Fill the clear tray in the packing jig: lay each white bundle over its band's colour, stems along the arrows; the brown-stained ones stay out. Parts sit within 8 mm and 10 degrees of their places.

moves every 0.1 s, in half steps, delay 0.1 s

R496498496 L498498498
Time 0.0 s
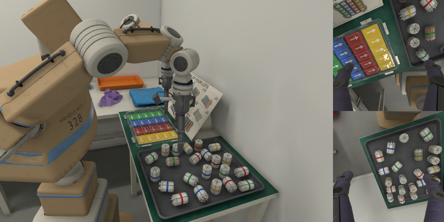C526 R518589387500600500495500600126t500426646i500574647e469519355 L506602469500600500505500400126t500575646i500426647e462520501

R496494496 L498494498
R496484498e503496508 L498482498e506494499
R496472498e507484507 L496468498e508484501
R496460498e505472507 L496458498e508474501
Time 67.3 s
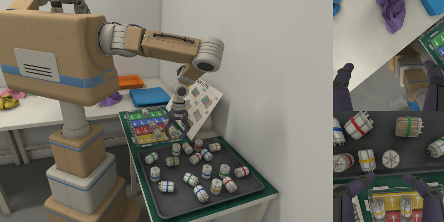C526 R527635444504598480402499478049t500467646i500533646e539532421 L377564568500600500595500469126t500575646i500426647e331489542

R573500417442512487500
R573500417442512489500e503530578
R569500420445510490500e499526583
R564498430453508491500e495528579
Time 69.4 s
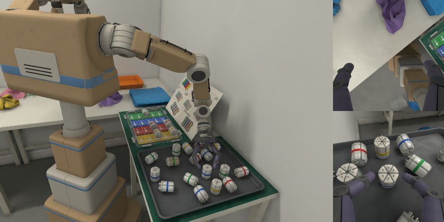C526 R553646412506566425400500492049t500467646i500533646e535551448 L377564568500600500595500469126t500575646i500426647e331489542

hold
R498498498
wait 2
Rt500504500i500496500
hold
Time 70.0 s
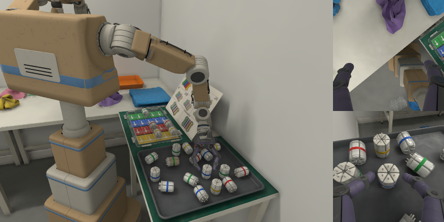C526 R553646412506566425400500492048t500468646i500532646e535552448 L377564568500600500595500469126t500575646i500426647e331489542

Rt500505500i500496500
Rt500504500i500496500
Rt500504500i500496500
Rt500504500i500496500
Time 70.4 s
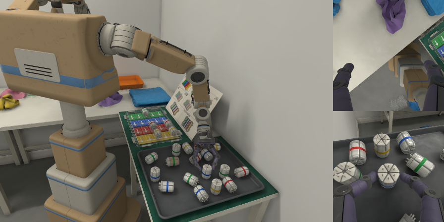C526 R553646412506566425400500492037t500474646i500527646e535552448 L377564568500600500595500469126t500575646i500426647e331489542

Rt500501500i500496500
Rt500503499i500494499
Rt500508498i500488497
Rt500512496i500483494
R498494498
R498478498t500513496i500482494
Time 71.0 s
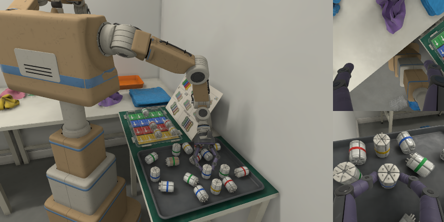C526 R553646412506566425400500492033t500475646i500525646e535551447 L377564568500600500595500469126t500575646i500426647e331489542

R494458503i500483495
R485438524508498501500
R475426549516496502500
R463444577527494503500
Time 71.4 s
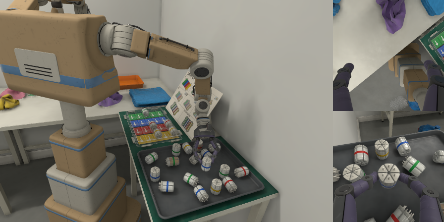C526 R551635418507571430401500490033t500475646i500525646e539541440 L377564568500600500595500469126t500575646i500426647e331489542

R451466598535492504500
R448484607537492506500e504468502
R447492613537494508500
R446494611537494508500
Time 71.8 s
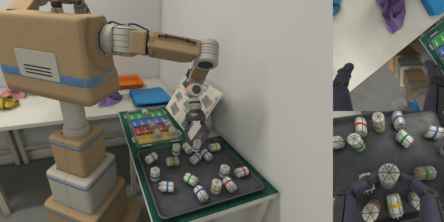C526 R539631444508589455401500483033t500475646i500525646e540533438 L377564568500600500595500469126t500575646i500426647e331489542

R445496613539492508500
R446496611539492510500
R448496611539492510500
R448496611539492510500
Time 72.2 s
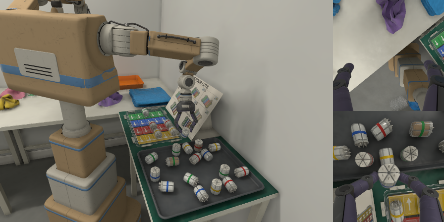C526 R530631466505598479402500478033t500475646i500525646e540532441 L377564568500600500595500469126t500575646i500426647e331489542

R447496613539492510500
R448496611540492512500
R448498611540492512500
R448498609540492512500e495508525
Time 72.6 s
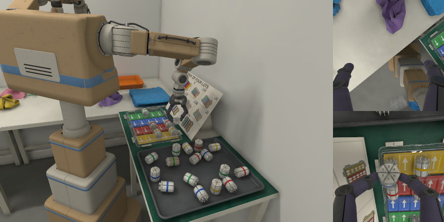C526 R519631492498600507404500472033t500475646i500525646e540533445 L377564568500600500595500469126t500575646i500426647e331489542

R448498611540492512500e495508527
R450500608538492514500
R452506604538492514500
R458512591533492510500
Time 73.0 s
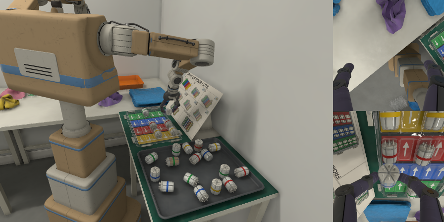C526 R507632519487592536406500466033t500475646i500525646e538537451 L377564568500600500595500469126t500575646i500426647e331489542

R468520570527494509500
R481522540517498506500
R490522515
R494512503504500500500
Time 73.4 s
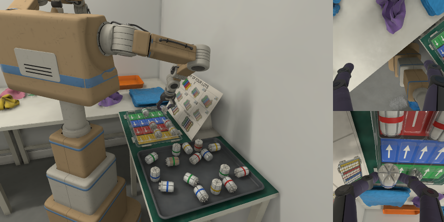C526 R503637527483588544407500464033t500475646i500525646e536542455 L377564568500600500595500469126t500575646i500426647e331489542

hold
hold
hold
R500498498
R500504498
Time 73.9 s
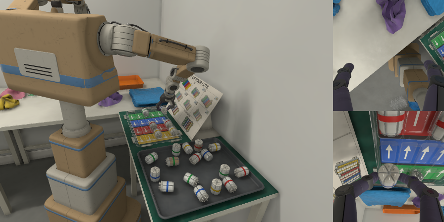C526 R503637527483588545407500464033t500475646i500525646e536543455 L377564568500600500595500469126t500575646i500426647e331489542

R498512498
R498522498
R498530498
R498532498
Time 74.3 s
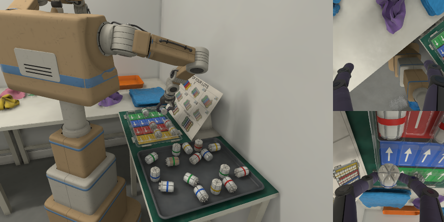C526 R503643527483588545407500464033t500475646i500525646e535546456 L377564568500600500595500469126t500575646i500426647e331489542

R498526498
R498518498
R498510498
R498504498
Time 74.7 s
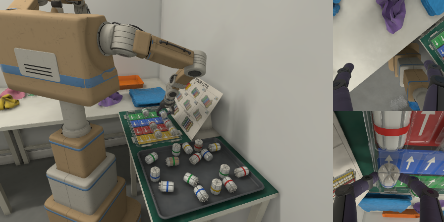C526 R503648527483588545407500464033t500475646i500525646e533549457 L377564568500600500595500469126t500575646i500426647e331489542

R498500498
hold
hold
Rt500506499i500491498
R500498496t500499500i500499500
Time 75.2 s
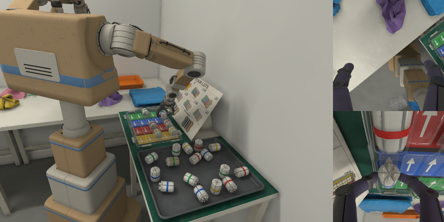C526 R503648527483588545407500464033t500475646i500525646e533549457 L377564568500600500595500469126t500575646i500426647e331489542

R500496496t500498500i500502500
R498492496t500497500i500504500
R498478498t500494500i500507500
R503460494498498500500t500494500i500506500
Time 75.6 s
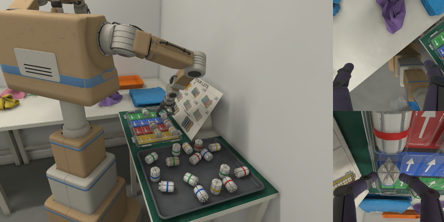C526 R503646527483588545407500464042t500471646i500529646e534548456 L377564568500600500595500469126t500575646i500426647e331489542

R518448466490498497500e517456486
R535442438479496492500
R548456414470494487500
R555476403466494486500
